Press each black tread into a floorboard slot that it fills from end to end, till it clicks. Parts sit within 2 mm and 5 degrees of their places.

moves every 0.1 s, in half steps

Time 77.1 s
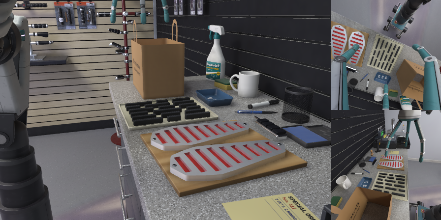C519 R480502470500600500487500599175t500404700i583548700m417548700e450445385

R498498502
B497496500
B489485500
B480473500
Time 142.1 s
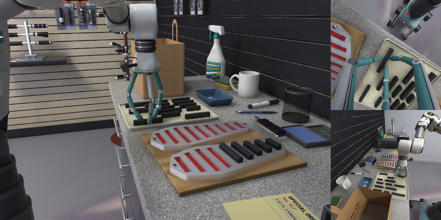C519 R483573453500600500473500596031t500478699i519511699m481511699e463477367

hold
Rt500511500i493495500m507496500
hold
Rm506496500
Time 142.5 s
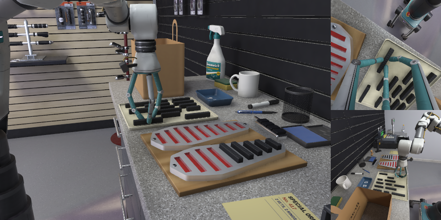C519 R483574453500600500473500596019t500486700i514508700m486509700e463477367

Rt500506500i495497500m504497500
Rt500509498i493495499m506495499
Rt500512498i491494499m507493499
Rt500514496i491492498m508492497
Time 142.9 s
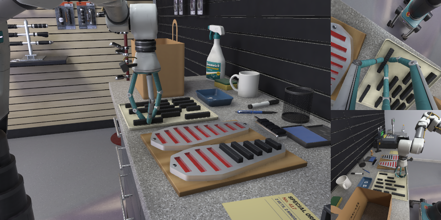C519 R483573453500600500473500596015t500487701i511508701m488508701e463477367

Rt500516495i492491497m508491496
Rt500517492i494490495m508490494
hold
hold
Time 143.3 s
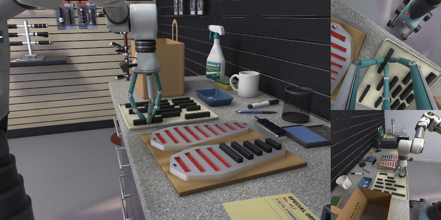C519 R483574453500600500473500596013t500488699i510508700m489508699e463477367

hold
hold
R498478502
R498460500500502498500
R504444492500508498500
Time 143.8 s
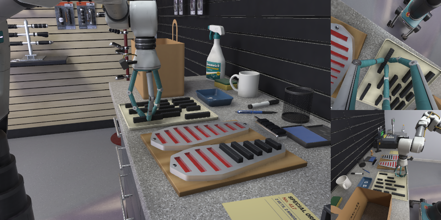C519 R484571453500600500473500596013t500488699i510508699m489508699e462476367

R512440478500516500500
R527450454500532500500
R543462433500548500500e471490445
R556476411500562500500e467496437
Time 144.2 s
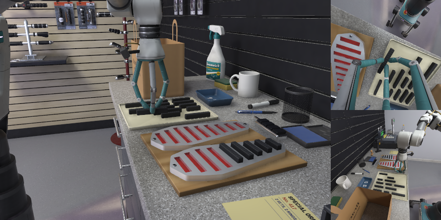C519 R488563446500600500490500600013t500488699i510508699m489508699e459474362

R564488399500570500500e467502435
R568494393500574500500e467508435
R570498391498576500500
R570498391498576500500
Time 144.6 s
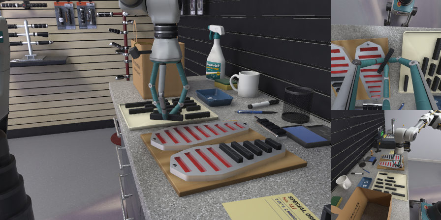C519 R499563429500600500529500596013t500488699i510508699m489508699e454474352

R570496391498576500500
R570498389498576500500e475516454
R570496389498578498500e477514460
R570498389498578498500e479508468
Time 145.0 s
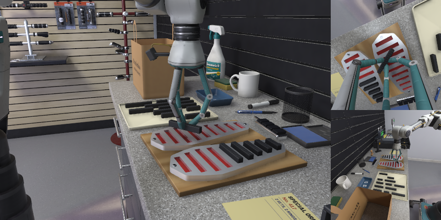C519 R510562412500600500565500576013t500488699i510508699m489508699e450476345

R570498391498576498500
R564498397500570500500
R558498409500564500500
R545502427498552500500
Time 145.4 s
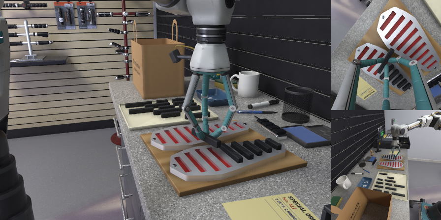C519 R521563396499600501589500546013t500488699i510508699m489508699e448478341

R535506445498540498500
R523514464498526498500
R512518480498516498500e502508498
R504516490e502504500
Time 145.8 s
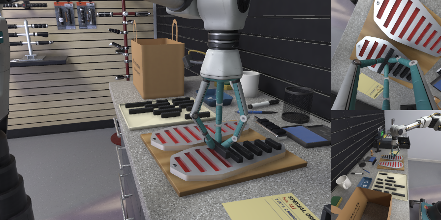C519 R525565390500600500595500532013t500488699i510508699m489508699e448480340

R500512498
hold
hold
hold
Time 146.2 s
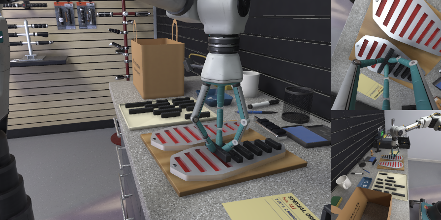C519 R525567390500600499595500532014t500488699i510508699m489509699e448479340

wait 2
R504502498502500500500
R508506496504500500500
R508510496
R504510500
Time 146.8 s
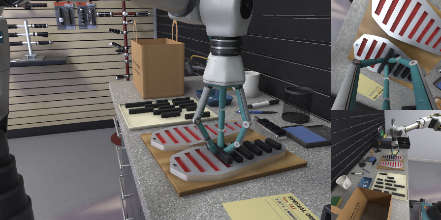C519 R526567389500600501595500532014t500488699i510508699m489509699e448480340

R500508502
R498506502
R496504502
hold
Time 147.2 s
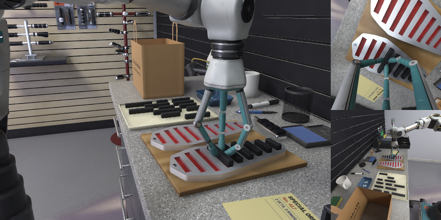C519 R526569389500600501595500532014t500488699i510508699m489508699e449481340

hold
hold
hold
R500496502t500501500i501499500m500498500
Rm500499500
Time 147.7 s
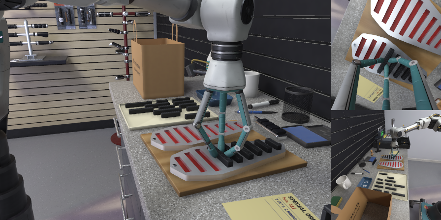C519 R526569389500600501595500532014t500487699i511508699m489509699e449481340

R500496502t500500499i501500500m499500500
Rt500500499m499500500
R498494502t500499500i501501500m498501500
R498492502t500499500i502501500m498501500
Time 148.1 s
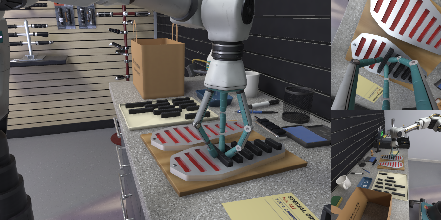C519 R526569389500600501595500532017t500485699i512509700m488509699e449481340

R498482502t500495500i506503500m495503500
R498472504t500494500i506502500m495502500
R494468514500494500500m496500500
R489472530500486500500i502500500
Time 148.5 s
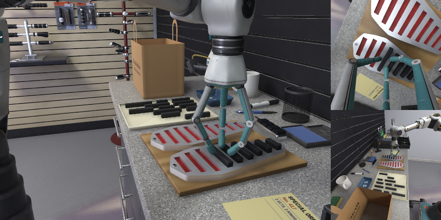C519 R526567389500600501595500532029t500479699i517511700m483512699e449480340

R479480558500472500500i501499500e512488520
R471486586498458500500e517486530
R462492609498446500500e523488538
R458494625500438500500e529490547
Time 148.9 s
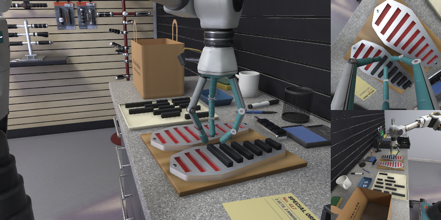C519 R524564398500600501589500546030t500478700i519511700m482511699e451478344

R456496631500434500500e531492551
R456498635500434500500e533492557
R454498635500432500500e533494559
R454498635500432500500e535496565
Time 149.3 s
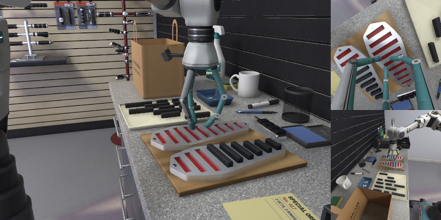C519 R517564420500600500564500576030t500478700i519511700m482511699e456476353

R454498635500432500500e535498569
R454498635500432500500e535498575
R454498635502432500500e535502579
R454498635502432500500e533504581
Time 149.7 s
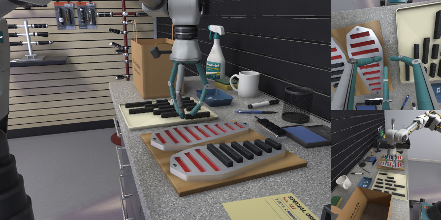C519 R511564438500600500537500593030t500478700i519511700m482511699e461475365

R456498635502432500500e531504587
R456498633500434500500
R458500625500438500500
R460502613500444500500
